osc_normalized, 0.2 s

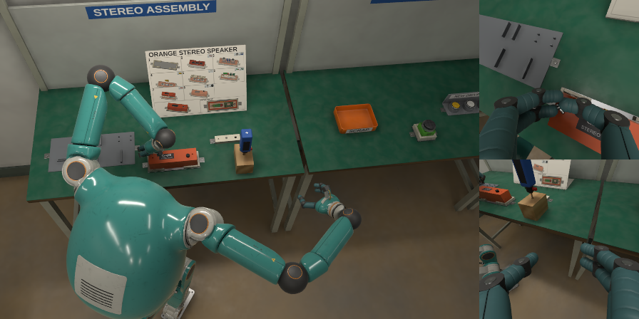R 428 -506 128, 47 66 -58, 82 -57 0, 62, tips 0 -40 145, 12 39 147, -12 39 147. L 357 150 81, 13 48 -87, 76 -61 -22, 0, tips 0 9 129, 12 -3 129, -12 -9 130. Base. Camera -384 -491 1591, 49 17 -86, 40 -91 5

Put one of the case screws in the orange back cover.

[0.000, 0.000, 0.000, 0.000, 0.000, 0.000, 0.01, 0.000, 0.000, 0.000, 0.000, 0.000, 0.000, 0.000, 0.000, 0.000, -0.014, -0.003, 0.007, 0.187, -0.094, 0.012, 1.00, 0.000, 0.000, 0.000, 0.000, 0.000, 0.000, 0.000, 0.000, 0.000, 0.000, 0.000, 0.000]
